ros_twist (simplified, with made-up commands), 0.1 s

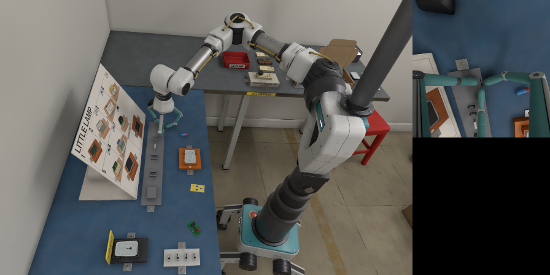R 597 -150 -16, 0 0 -100, -89 45 0, 17, tips 0 -16 167, 13 7 167, -12 7 167. Base. Camera 393 627 864, 1 -67 -74, -98 -15 12

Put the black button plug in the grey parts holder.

twist: {linear: {x: -0.004, y: 0.018, z: 0.013}, angular: {x: 0.10, y: -0.27, z: -0.17}}
gripper: {position: 0.018}
thumb: {thumb_x: 0.000, thumb_y: 0.000, thumb_z: 0.000}
index: {index_x: 0.000, index_y: 0.000, index_z: 0.000}
middle: {middle_x: 0.000, middle_y: 0.000, middle_z: 0.000}
cmd_vel: {linear: {x: 0.000, y: 0.000}, angular: {z: 0.00}}
